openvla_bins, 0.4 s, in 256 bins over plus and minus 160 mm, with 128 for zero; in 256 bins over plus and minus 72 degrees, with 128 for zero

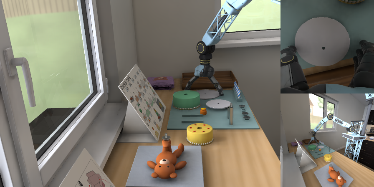R 391 -10 1831, 3 94 34, -90 -13 43, 152, tips 0 -108 166, 30 105 169, 0 104 170, -30 104 169. Camera 1398, -9 -95 -31

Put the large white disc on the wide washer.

104 126 140 128 128 128 254 128 130 129 128 128 128 128 128 128 128 128 128
